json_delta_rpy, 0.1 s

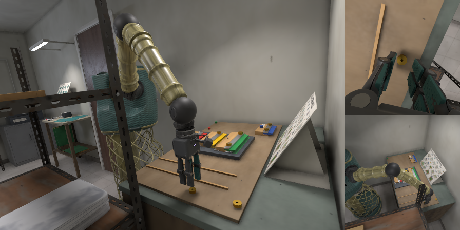R 501 -871 74, 0 0 -100, -47 -88 0, 35. Camera 563 -1425 404, -17 97 -19, 98 15 -12

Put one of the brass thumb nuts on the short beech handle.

{"arm": {"position": {"x": 0.5, "y": 1.1, "z": -9.4}}}
